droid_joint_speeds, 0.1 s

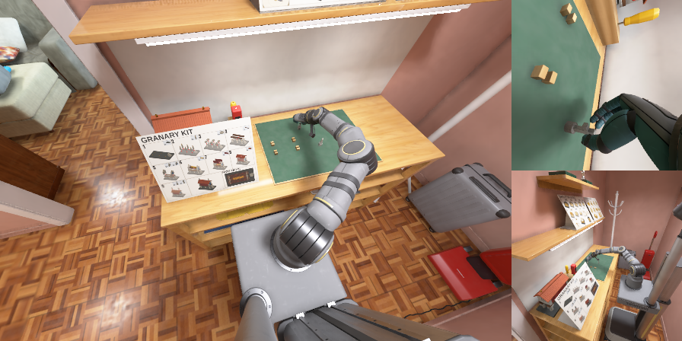R joints 61 76 55 63 -28 22 -90, 641 -284 63, 41 -42 -81, 72 70 0, 22, tips 13 22 105, 18 57 106, 3 56 105. Torso joints 579. Base. Head -15 58. Camera 7 140 717, 51 -14 -85, -26 -97 0

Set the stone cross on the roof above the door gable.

[0.00, 0.00, 0.00, 0.00, 0.00, 0.00, 0.00, 0.73, 0.000, 0.000, 0.000, 0.000, 0.000, 0.000, 0.000, 0.000, 0.000, 0.000, 0.000, 0.000, 0.00, 0.00, 0.00]
